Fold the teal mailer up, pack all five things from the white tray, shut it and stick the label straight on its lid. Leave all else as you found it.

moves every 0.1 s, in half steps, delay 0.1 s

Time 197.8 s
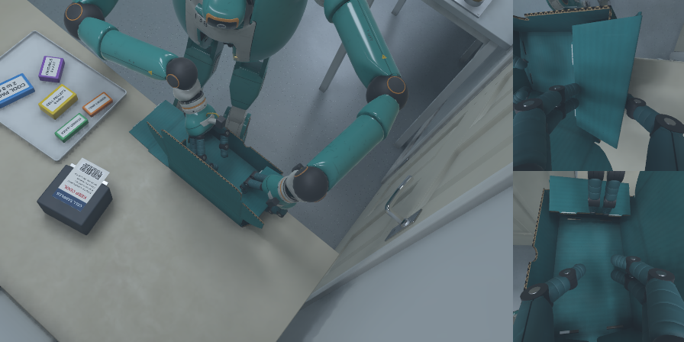C563 R518760382543576452438485423035t500473645i512525646m488525646e433729453 L544762359471593523573537442054t500537646i512468646m488465647e609704403

R507536493
R507540493
R507542493
R507540493
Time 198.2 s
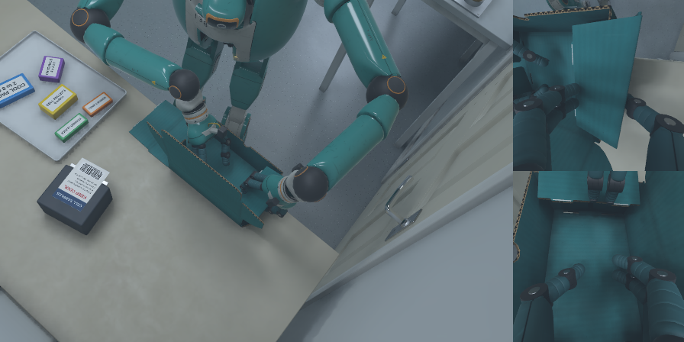C563 R520769381543576452438485423036t500473645i512526646m488526647e436733454 L544762359471593523573537442054t500537646i512468646m488465647e609704403

R505530496
R501520498
R500516500
R498520499
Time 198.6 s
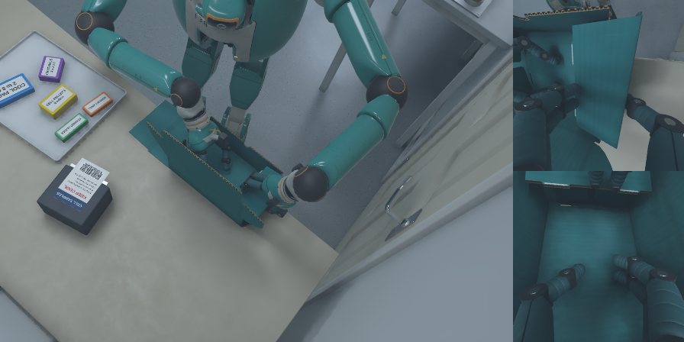C563 R521773380544576451439485422035t500474645i512526646m488526647e437735455 L544762359471593523573537442054t500538646i512468646m488465647e609704403

R498520499501500503500t500498501
hold
Rt500496502
hold
Rt500495502 Lt500482497i500515496m500517496
Rt500494502 L502500497504500505500t500494499i500505499m500506499
R499518497 L504496493507500511500t500499500i500501500m500501500
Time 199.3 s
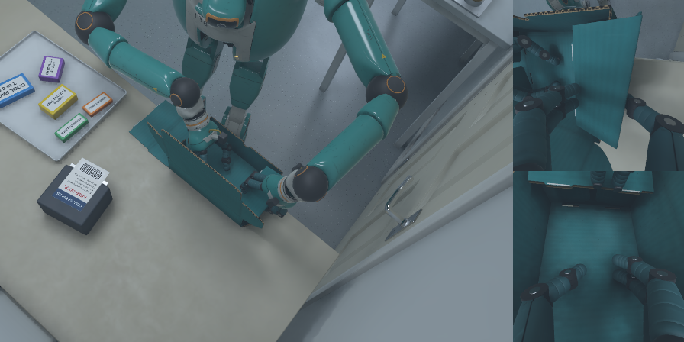C563 R521773381544575452439486422034t500475644i512526646m488527647e437735455 L544762359471593523573537442054t500538646i512468646m488465647e608704403

Rt500493502 L506492490509500512500t500499500i500501500m500501500
R501518498t500493503 L505490491509500512500i500500501m500502499
Rt500492503 L500492496t500493499i500504500m500506499
L494496499t500486498i500509499m500511498e498492499
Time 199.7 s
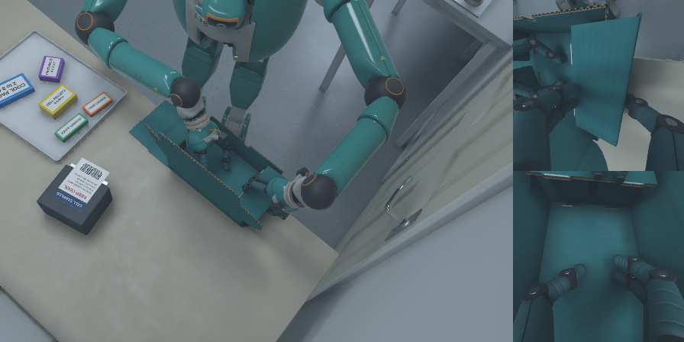C563 R521773381544576452439486422034t500475645i512526646m488527647e437735455 L545761358464589529569546445059t500541646i512466647m488463647e608705403

Rt500491503 L492498502502500501500t500478496i500515497m500517497
Rt500490503 L491496504t500475494i500517496m500517496
L492500505t500483496i500513497m500512497
R503520499t500490503 L491502506t500493499i500507500m500506500
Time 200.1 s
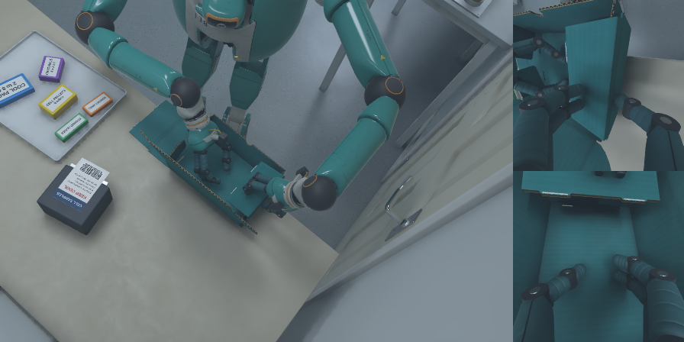C563 R521773380544576452439486422035t500475645i512526646m488527647e437735455 L544760359463588529569547445030t500525643i512478644m488477644e608704403

Rt500489503 L491502506t500500501i500502501m500501501
L490502505t500500501i500499502m500499502
Rt500488503 L491504506m500498501
L492506505500502500500t500499500i500497501m500497501
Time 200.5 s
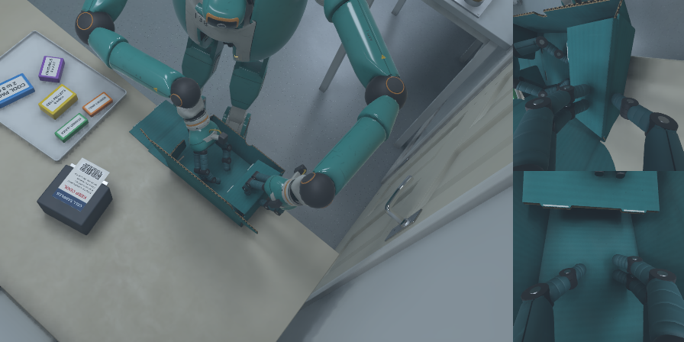C563 R521773380544576452439486422035t500475645i512526646m488527647e437735455 L543759360463588529569547445030t500527644i512480645m488479645e608704403

Rt500488502 Lt500500501i500497501
Rt500487502 Lm500497501
L496506502t500500501
Li500499500
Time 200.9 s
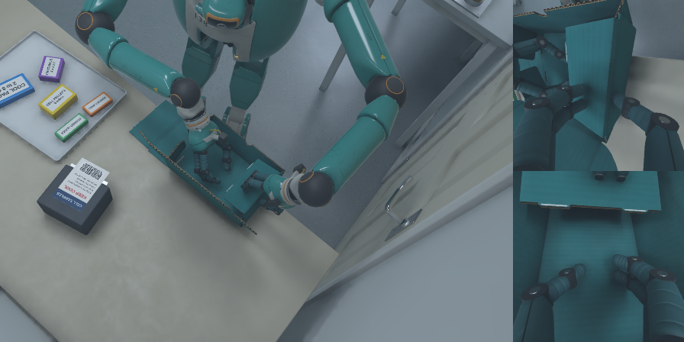C563 R521773380544576451439486422036t500473645i512526646m488527647e437735455 L542759360464589529569546445036t500529645i512477647m488476646e608704403

Rt500487503 L500504500500500500500t500499500m500500499
L505504496498500499500t500499500
Rt500487503 L502510497496500495500t500501500i500499500m500499500
L498516499494500491500t500502500i500499500m500498500
L497524501491500488500i500499500
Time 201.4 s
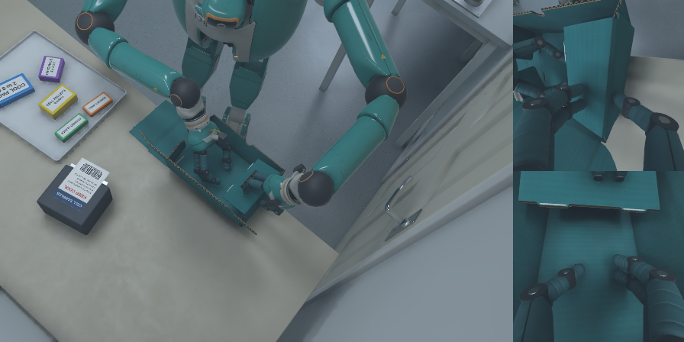C563 R521772380544575451439486422037t500473645i512526646m488527647e437735455 L543760360466590527570544444037t500529645i512475646m488476646e608704403

L499532502487500483500
L498540503486500477500t500499500
L498550503483498473500
L498560503482498472500i500502502m500501502
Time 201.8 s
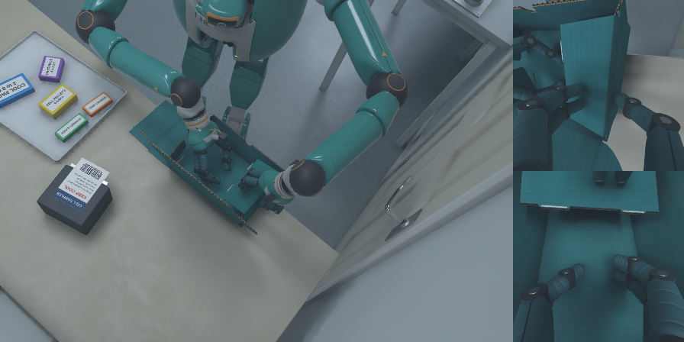C563 R521772380544575451438485423036t500474645i512526646m488527647e437735455 L542760360475595519574531440040t500531645i512473644m488474644e607701403

L498570503480498471500i500502504
L502574501485498475500m500500505
R499506490502500501500 L499506490502500501500t500499499i500499506m500497506
Rt500485502 Li500498507m500495507
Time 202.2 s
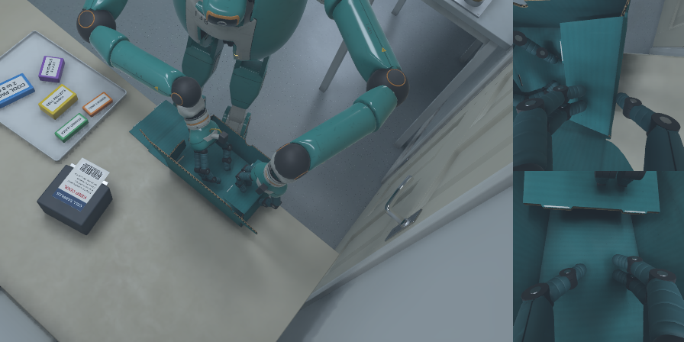C563 R521773381544575451438485423034t500475645i512526646m488527647e437736455 L541759361484598511576519438038t500532646i512477642m488478642e607700402

Lt500497499i500496505m500494505
R503506499 Lm500497502
R503508502499500502500 Lm500498501
Rt500494501 Li500499502m500501499
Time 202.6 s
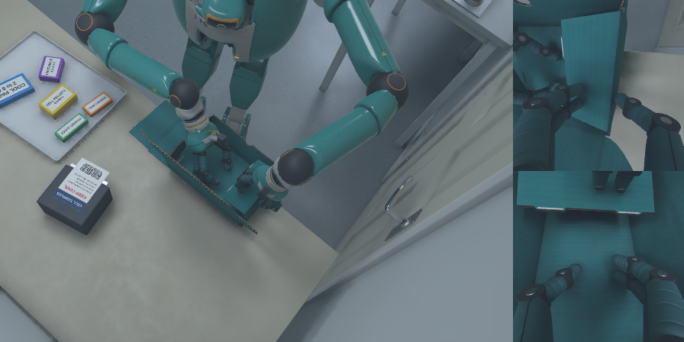C563 R521772379544575451438486423042t500467646i512526646m488527647e437735455 L541758360481597513575523439040t500530645i512473648m488472649e607700402

Rt500496501 L500514500498500496500m500502498
Rt500497501 Li500499501
Rt500498501 Li500499500m500501498
Rt500499501
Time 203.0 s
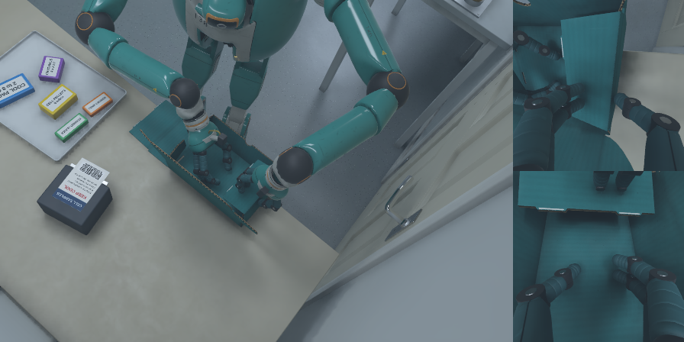C563 R521772379544575451438486423042t500468646i512526646m488527647e437735455 L541758359482598512576522438039t500530645i512473648m488474647e607700402

Rt500500501 Li500499500
R502498501t500489500i500510500m500510500 Li500499500
R500476504t500479499i500518500m500518500 Li500499500
R492450509t500481498 Li500499500
R483434516t500493499
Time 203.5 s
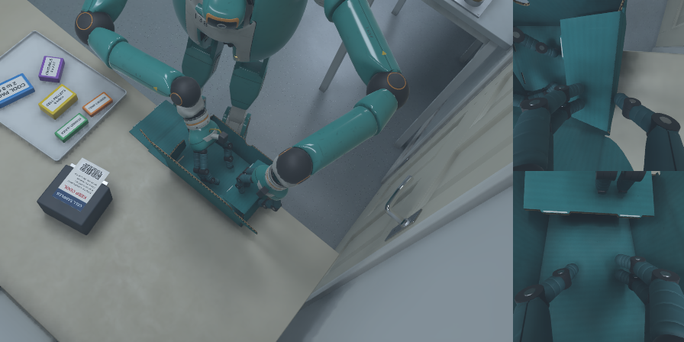C563 R521768380544575451438485423065t500455646i512537647m488537647e436733454 L541758359482598512576522438039t500530645i512472647m488474646e607700402

R474430524501500498500t500502500e465466504
R465426535500500496500e452466513 Lt500500501
R451442545499500490500t500503500 Lt500501500i500501500
R435478556500500484500
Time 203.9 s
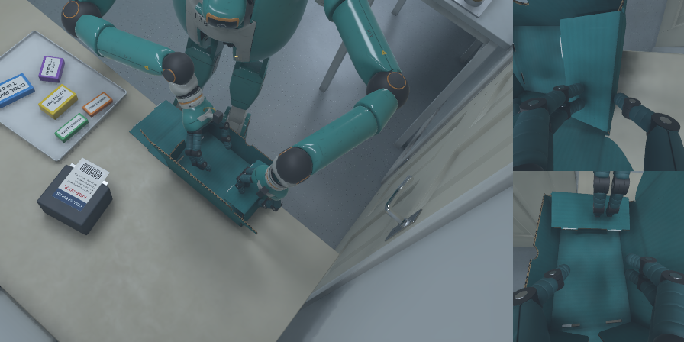C563 R514751387545574450438486423074t500453646i512544646m488544647e425727457 L541758359482598512576522438040t500530645i512472647m488474646e607699403

R423500561498500480500
R422506563497500477500
R431522556497500477500 Lt500499500
R445546544495500478500
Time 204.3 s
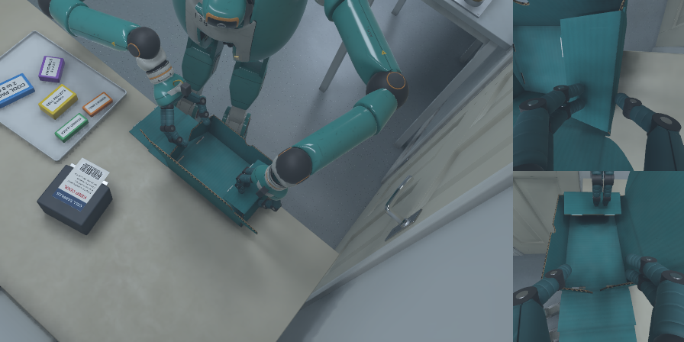C563 R498750400556565449436494423073t500454646i512544646m488544647e408734478 L541759360482598512576522438040t500531645i512473646m488474646e607700403

R464570525490500478500
R484590507489500479500e497550573
R497578498491500485500
R502540497495500492500 Lt500499500
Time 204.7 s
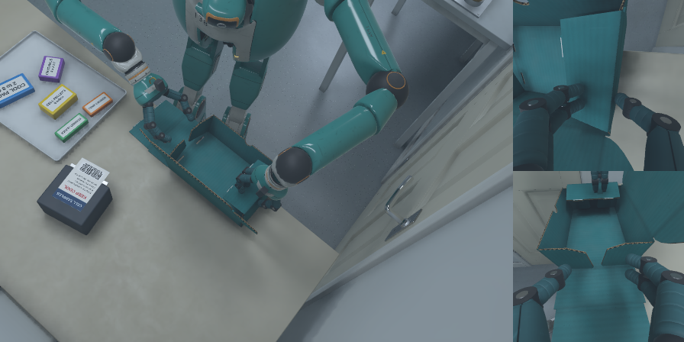C563 R492766405565552445435499424073t500454646i512544646m488544647e406744494 L541759360482598512576522438040t500530645i512473646m488474646e607700403

R501512498 Li500501501
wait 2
Lt500499500
Ri500501500
Rt500491500i500510500m500509500
